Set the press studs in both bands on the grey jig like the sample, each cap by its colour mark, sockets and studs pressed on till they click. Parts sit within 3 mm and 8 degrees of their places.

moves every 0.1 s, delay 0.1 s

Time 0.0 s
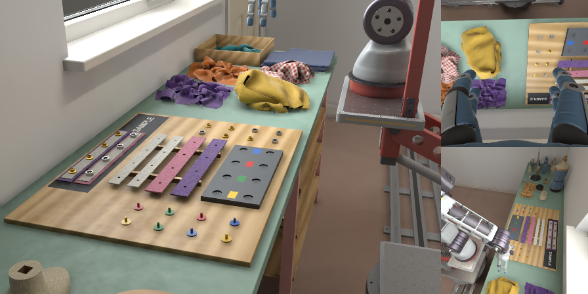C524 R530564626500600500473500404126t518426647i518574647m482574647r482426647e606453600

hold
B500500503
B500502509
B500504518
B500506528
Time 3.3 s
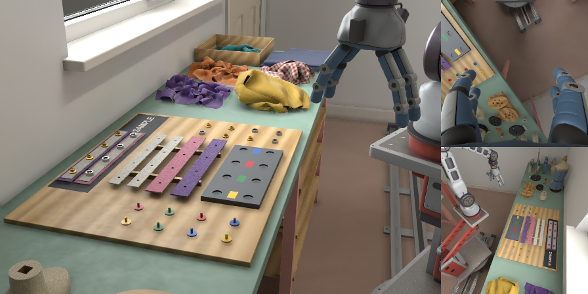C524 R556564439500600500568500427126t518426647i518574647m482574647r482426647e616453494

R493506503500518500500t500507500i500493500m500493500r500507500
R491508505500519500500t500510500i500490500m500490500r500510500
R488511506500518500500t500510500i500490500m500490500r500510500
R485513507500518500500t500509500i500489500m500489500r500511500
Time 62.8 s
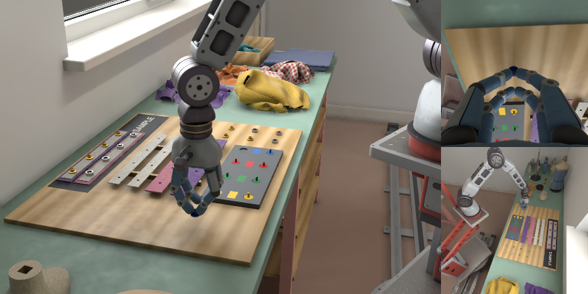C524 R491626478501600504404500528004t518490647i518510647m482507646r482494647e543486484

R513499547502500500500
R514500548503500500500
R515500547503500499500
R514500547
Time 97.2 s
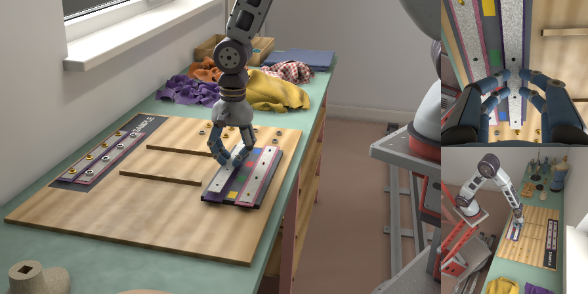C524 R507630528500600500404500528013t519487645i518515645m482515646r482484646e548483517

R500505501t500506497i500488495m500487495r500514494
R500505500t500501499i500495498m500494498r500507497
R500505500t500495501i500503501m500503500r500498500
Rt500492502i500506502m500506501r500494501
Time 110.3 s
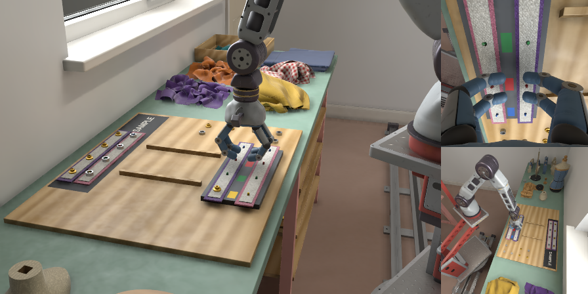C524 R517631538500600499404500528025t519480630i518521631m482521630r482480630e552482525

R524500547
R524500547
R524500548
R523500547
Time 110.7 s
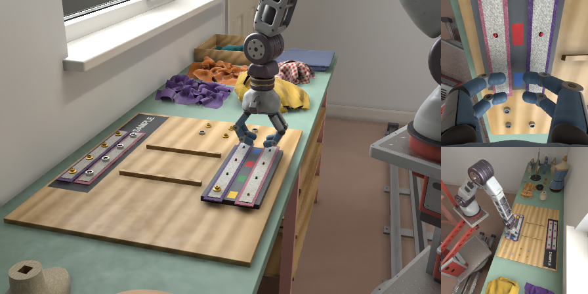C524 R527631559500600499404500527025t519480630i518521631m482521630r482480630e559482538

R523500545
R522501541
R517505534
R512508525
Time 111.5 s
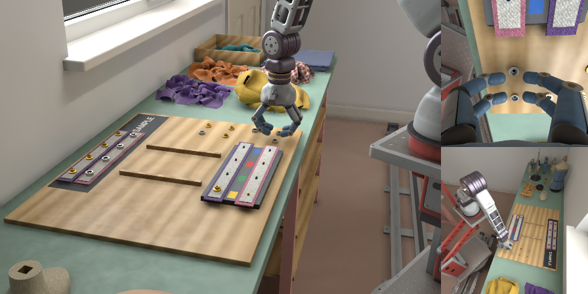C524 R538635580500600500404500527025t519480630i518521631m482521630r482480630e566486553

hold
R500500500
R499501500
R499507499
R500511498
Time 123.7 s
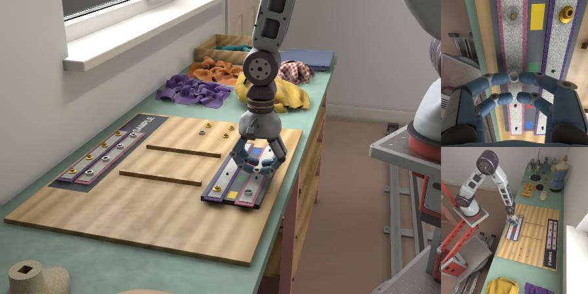C524 R522632518500600500404500528015t519484630i518515631m482511629r482489629e550480512

R500503500
R500506500
R500507500
R500505501
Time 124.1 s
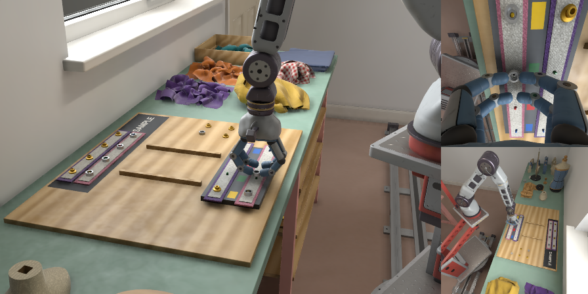C524 R522635518500600500404500528015t519484630i518515631m482511629r482489629e549481513

R500503501t500501500i500499500
R500502500t500499500i500501500
Rm500501500r500499500
Rt500499500i500501500m500502500r500498500
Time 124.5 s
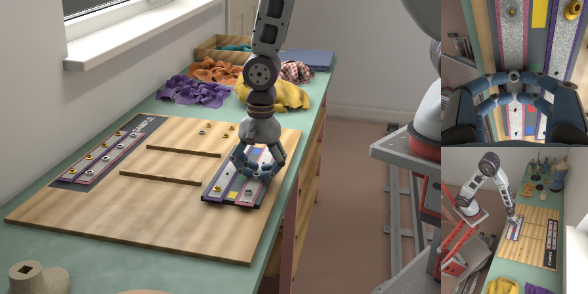C524 R522635518500600500404500528017t519483631i518516631m482511629r482489629e548482513

Rt500499500i500501500
Rt500497500i500503500m500504500r500496500
Rt500495500i500505500m500507501r500493501
R500499500t500497500i500504500m500507501
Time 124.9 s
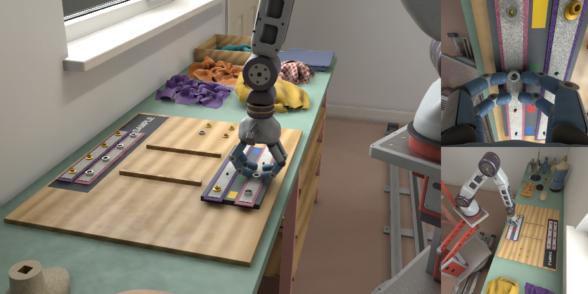C524 R522635518500600500404500528024t519480631i518519631m482516630r482484629e548482513

R500496500r500495501
R500493502m500503501
R499490505
R497491512r500499501
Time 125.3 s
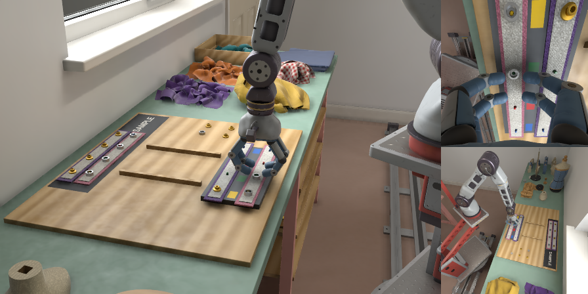C524 R522633519500600500404500528026t519479631i518521631m482520630r482480630e550480513

R494495523
R492498535
R489499545
R488500550
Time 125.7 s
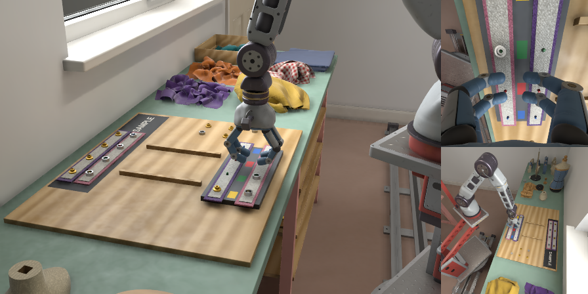C524 R517631536500600499404500528026t519479631i518521631m482520631r482480631e552481522

R487500551
R487500551
R488500552
R488500552
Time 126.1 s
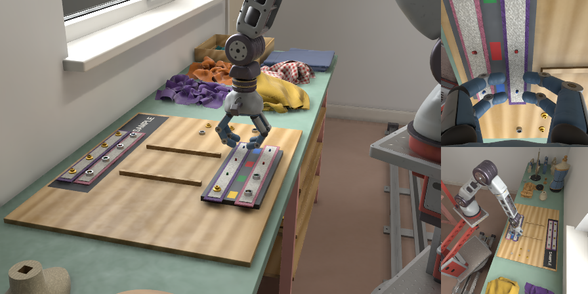C524 R512631559500600499404500528026t519479631i518521631m482520631r482480631e553485535

R487500551
R487500550
R488500549
R489502544
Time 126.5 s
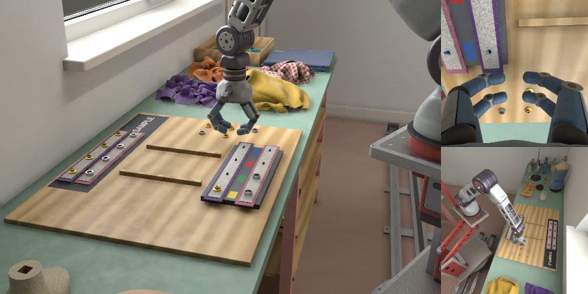C524 R507631578500600499404500528026t519479631i518521631m482520631r482480631e553492546

R491505535
R494508524
R497510511
R499509503
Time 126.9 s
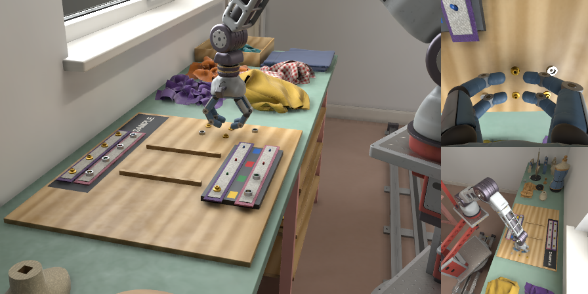C524 R505635589500600499404500527026t519479631i518521631m482520631r482480631e552498552

hold
hold
hold
R500500500
R500503500
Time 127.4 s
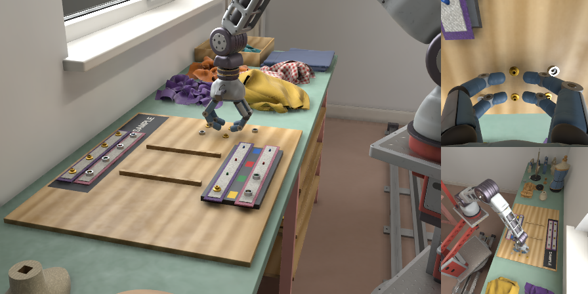C524 R504635589500600500404500527026t519479631i518521631m482520631r482480631e551499553

R500508500
R500511500
R501511500
R501508500t500504500i500496500m500497500r500503500
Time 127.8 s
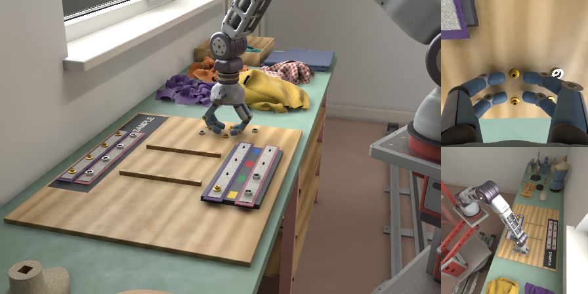C524 R505639589500600500404500528026t519479631i518521631m482520631r482480631e550502554

R500505500t500505500i500494500m500495500r500505500
Rt500505500m500495500r500505500
R500501500t500503500i500494500m500495500r500505500
Rt500503500m500496500r500505500
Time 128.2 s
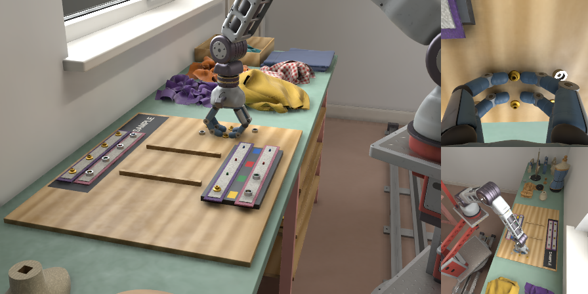C524 R505640589500600500404500528015t519484631i518516631m482515631r482484631e550502554

hold
Rt500499499i500498499m500499499r500501499
Rt500501498i500495497m500497498r500503498
Ri500494496m500496497r500503497
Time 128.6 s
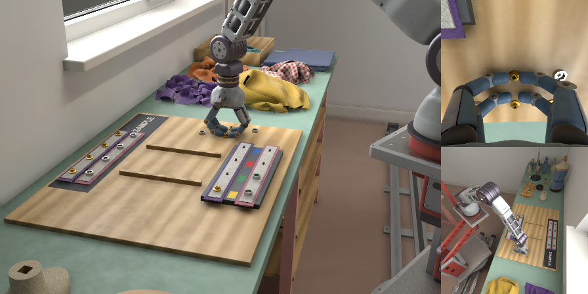C524 R505641589500600500404500528013t519485630i518513630m482512629r482488630e550502554

R500499500t500503499i500494498m500495498r500504498
R500495500t500504499r500504499
R500491500t500505498i500493498m500497499
R500487500t500506498i500492497m500496499r500504499
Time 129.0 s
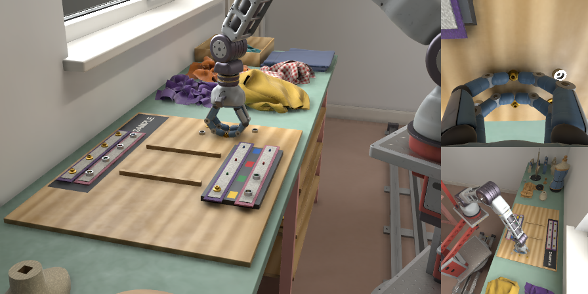C524 R505639589500600500404500528012t519485630i518513631m482508628r482492628e550501554

R500484496t500507497i500490495m500496498r500504498
R500482487i500491496m500497500r500503499
R500484475t500505497i500492496m500499500r500501500
R500491461t500504498i500494497m500501501r500500501
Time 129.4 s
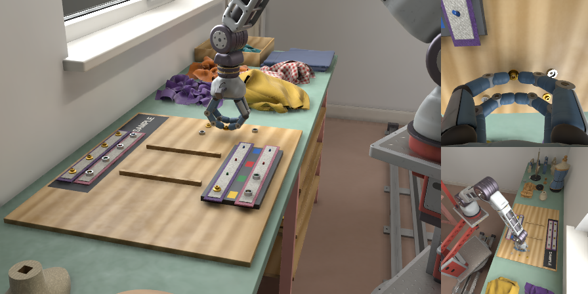C524 R505631584500600500404500528012t519485631i518513631m482506628r482493628e552495549

R500497452t500503498r500499501
R500499450t500503499i500495498m500502501r500498501
R501500450t500502499i500496498
R501500450m500502501r500498501
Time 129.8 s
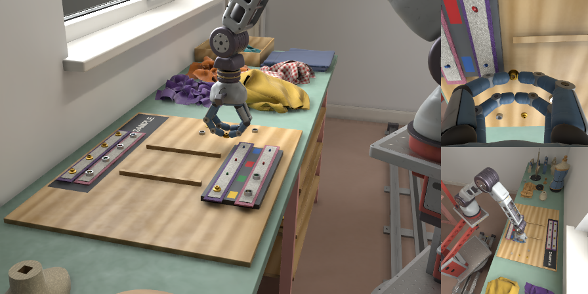C524 R505631562500600500404500528012t519485631i518513631m482508629r482492629e550489537

R500500450
R500500450
R500501451i500497499
R500500453r500499500
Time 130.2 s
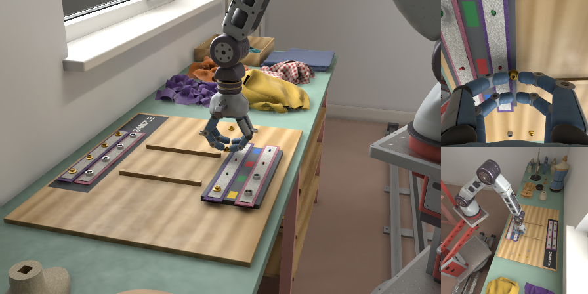C524 R505631538500600500404500528012t519485631i518513632m482509629r482491630e548485524

R500500458
R501501465
R501503475t500501499
R500504485
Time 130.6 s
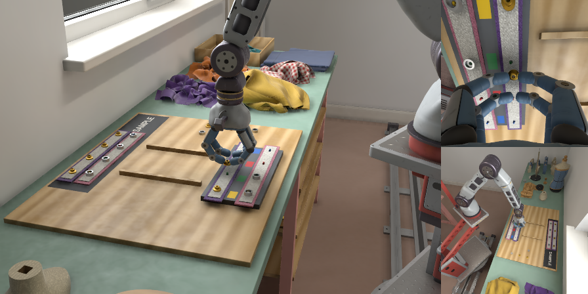C524 R505631525500600500404500528012t519485631i518513632m482509629r482490630e546484515

R499504493
Rt500502499i500497498
R500501499t500503499i500496498r500501500
Rm500499500
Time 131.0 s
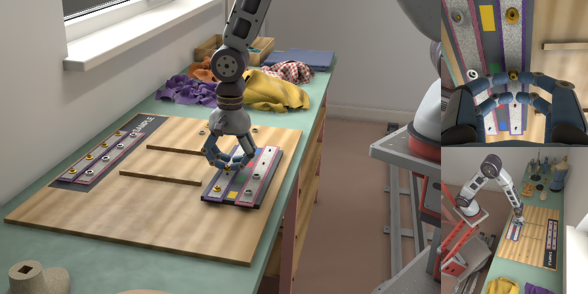C524 R505632523500600500404500528012t519485631i518513631m482509629r482490630e545485514

hold
R500501501
R500504501t500502499m500501500
R500506501i500497498
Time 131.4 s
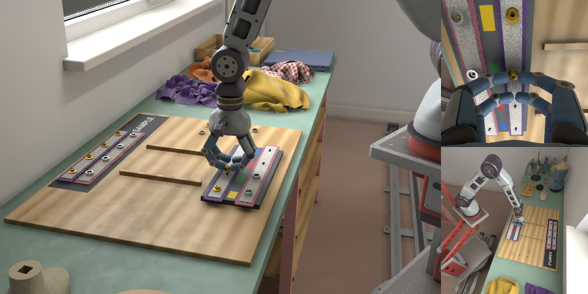C524 R505633523500600500404500528012t519485631i518513631m482509629r482491630e545485514

R499505501r500499500
R499504500t500501499i500498499
R500503500t500501500i500499500m500499500r500501500
R500502500t500499500i500501500m500499500r500499500
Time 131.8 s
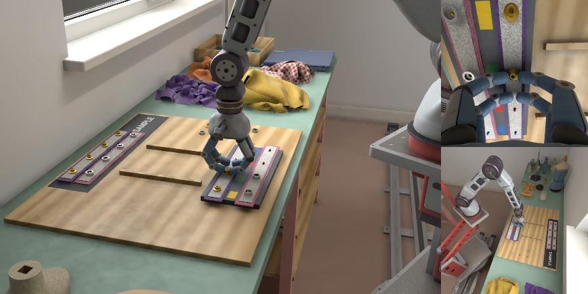C524 R505635523500600500404500528012t519485631i518513631m482509630r482490630e544487515

Rm500501500
Rt500498500i500502500r500498500
Rt500497500i500503500m500505500r500496500
Rt500495500i500506500m500509501r500492501
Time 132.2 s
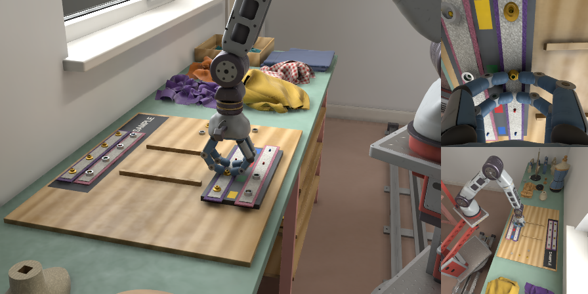C524 R505635523500600500404500528017t519482631i518515631m482512630r482488630e544487515

Ri500506500m500509501r500491501
R500498500t500498499i500505499m500507501
R500494500
R500492503
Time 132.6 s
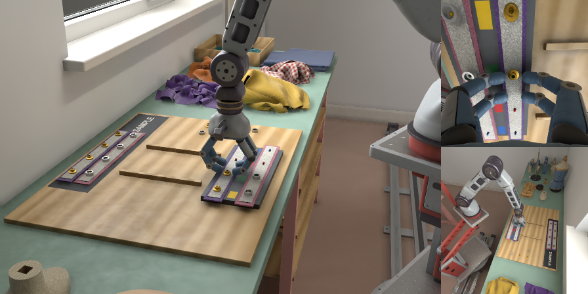C524 R505634523500600500404500528025t519479631i518520631m482520631r482480631e544486515

R501491507
R501493515
R501496526
R501498537
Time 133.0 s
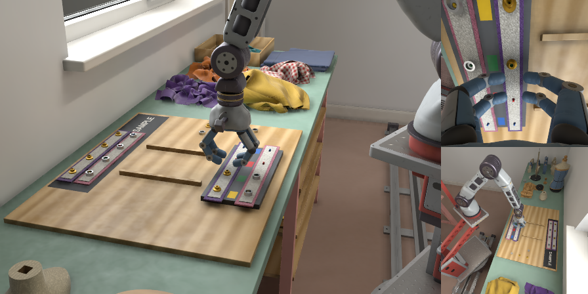C524 R505631532500600500404500528026t519479630i518521630m482520631r482480631e547484519

R503499545
R503500549
R503500551
R502500551
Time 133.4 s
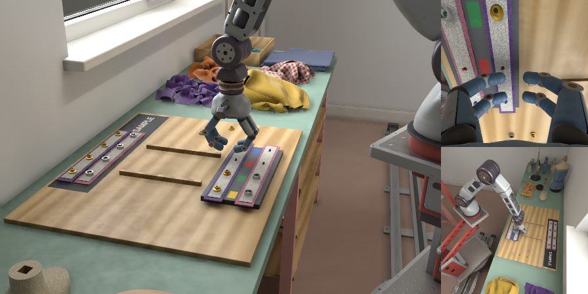C524 R506631551500600499404500528026t519479630i518521630m482520631r482480631e549487531

R502500550
R502501550
R502500551
R503500550
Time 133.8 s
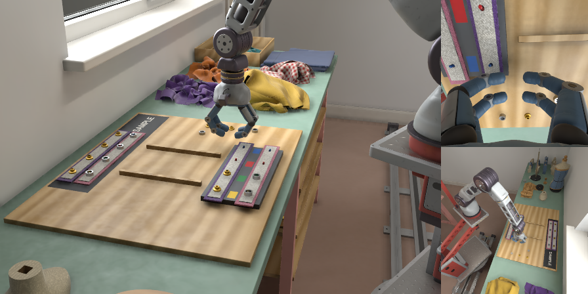C524 R507631573500600499404500528026t519479630i518521630m482520631r482480631e552491543

R503500550
R502500549
R502500547
R502503540
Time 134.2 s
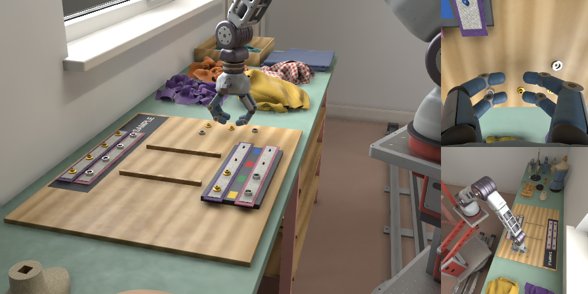C524 R509631597500600499404500527026t519479630i518521630m482520631r482480631e555497555

R502507531
R501509519
R500509508
R500507502
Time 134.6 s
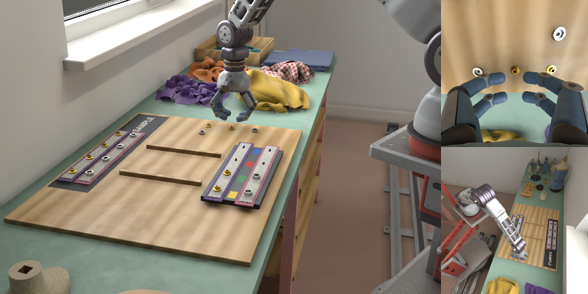C524 R509635604500600499404500527026t519479630i518521630m482520631r482480631e555502560

R500503500
hold
hold
R499506500
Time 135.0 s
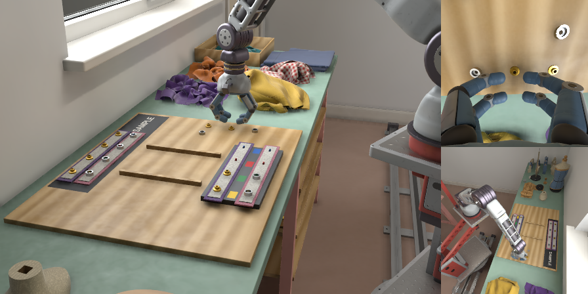C524 R509635604500600500404500527026t519479630i518521630m482520631r482480631e555502560

R499511500
R500512500
R500509500t500503500i500498500m500498500r500502500
R500506500t500507500i500495500m500495500r500506500
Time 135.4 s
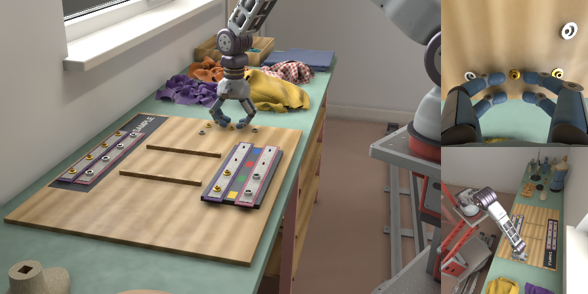C524 R509640604500600500404500528023t519481631i518520630m482519631r482480631e554506561

R500503500t500506500m500495500
Ri500495500m500495500r500505500
Rt500502500i500495500m500495500r500504500
Rt500502500
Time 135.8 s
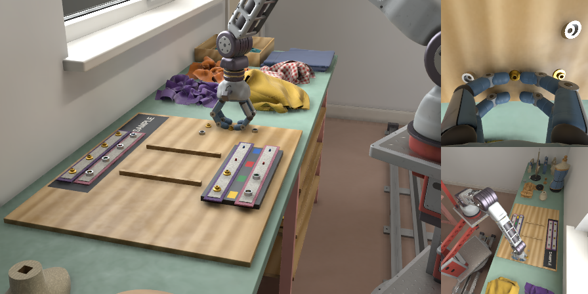C524 R509640604500600500404500528013t519486631i518515631m482513631r482486631e554506562

Rt500498499i500499499m500499499r500502499
Rt500500498i500496497m500497497r500504497
R500501500t500501498i500495497m500497497
Rt500503499r500504498
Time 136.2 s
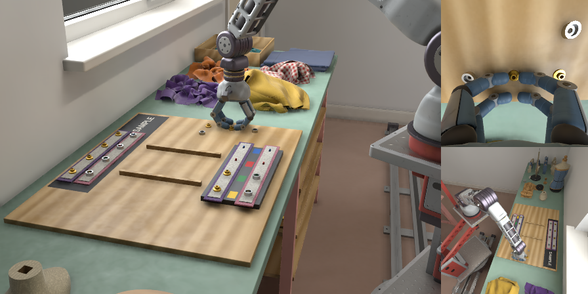C524 R509641604500600500404500528013t519485629i518513629m482511628r482489629e554506562

R500496500i500496499m500498500r500502500
R500492500m500498500r500502500
R500489500t500503499i500495498
R500487499t500504499i500495498m500498500r500502500
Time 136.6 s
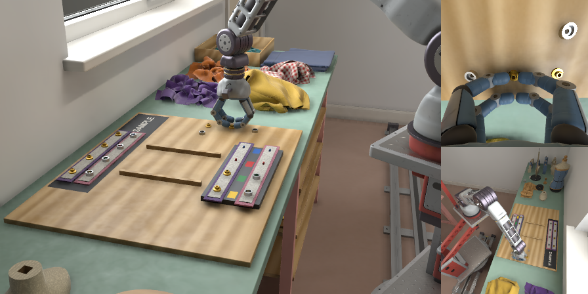C524 R509637604500600500404500528011t519486630i518513630m482508628r482492628e554504561

R500483492i500494498m500498500r500502500
R500482482m500498500
R501487469m500499500
R501495459i500495498m500500501r500499500
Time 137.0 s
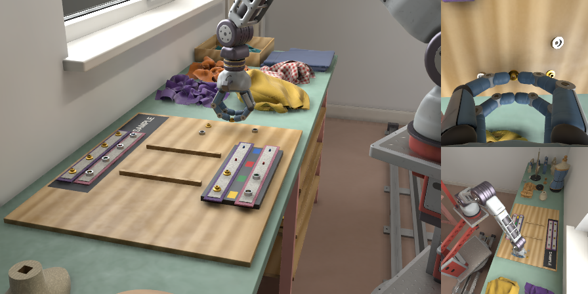C524 R509631596500600500404500528011t519486631i518513631m482507628r482493628e556497555

R501499454t500503499i500496499m500501501r500499501
R501500453i500496498
R502500453t500502499r500499501
R502500454i500497498m500501500
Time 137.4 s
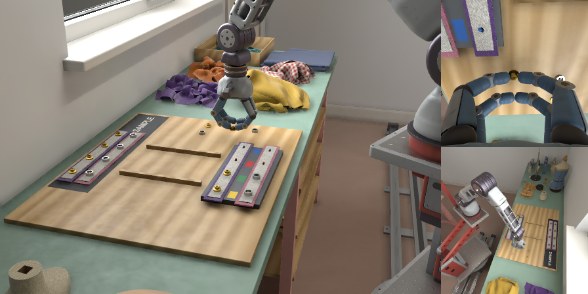C524 R510631576500600500404500528011t519486631i518513631m482508629r482492629e554490545

R501499454m500502501r500499501
R501500454i500498499
R501500455t500501499r500499500
R502500457r500499500
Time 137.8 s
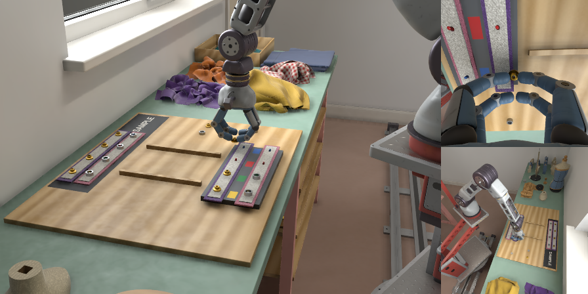C524 R510631555500600500404500528011t519486631i518513631m482510630r482491630e552486534

R501501464
R501502473m500501500r500499500
R501504483
R500505491
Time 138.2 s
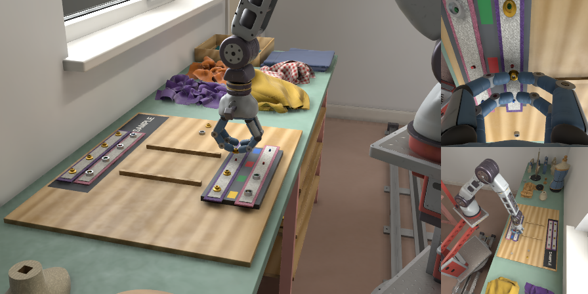C524 R511632543500600500404500528011t519486631i518513631m482510630r482490630e550484527

R499504496
R500501499
Rm500499500
Rt500502499
Rr500501500
R500503500
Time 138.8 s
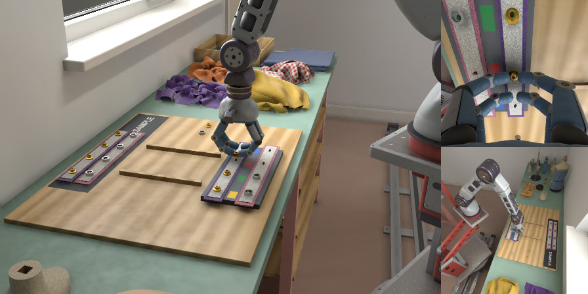C524 R511633542500600500404500528011t519486631i518513631m482510630r482490630e549485527

R499505500
R499505500
R500504500t500501499i500498499r500499500
R500504500t500501500i500499500r500499500
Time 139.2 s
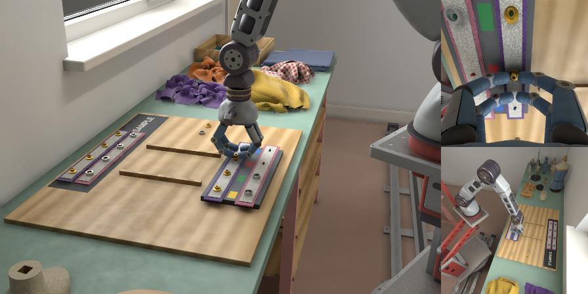C524 R510634542500600500404500528011t519486631i518513631m482510630r482491630e548486527

R500503500t500499500i500501500
Rm500501500
Rt500498500i500502500m500502500r500499500
Rt500496500i500504500m500507500r500494500
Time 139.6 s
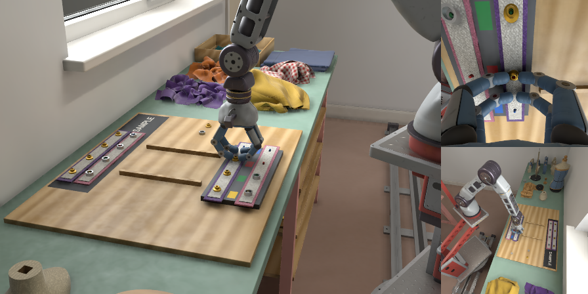C524 R510635542500600500404500528014t519485631i518514631m482511630r482489630e547487527

Rt500494500i500507500m500510501r500490501
hold
R500499500t500498500
R500495500
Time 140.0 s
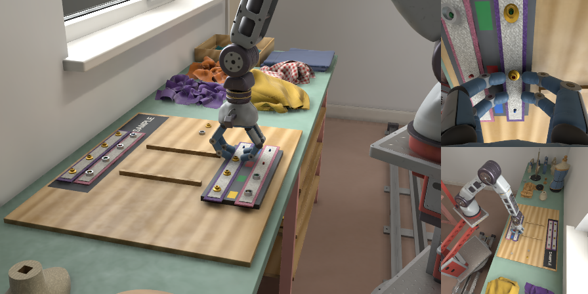C524 R510635542500600500404500528025t519479631i518520631m482520631r482480631e548487527

R501492502
R502491505
R503492512
R506495522
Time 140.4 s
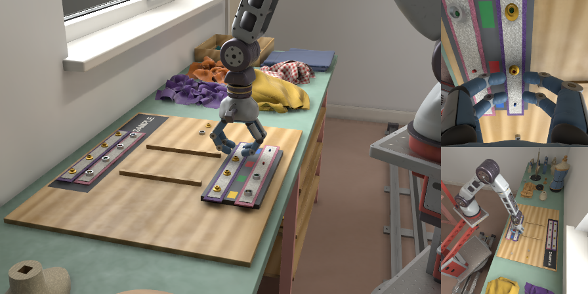C524 R511631546500600500404500527025t519480631i518521631m482520631r482480631e550484528

R508498533
R511499542
R513500547
R513500549
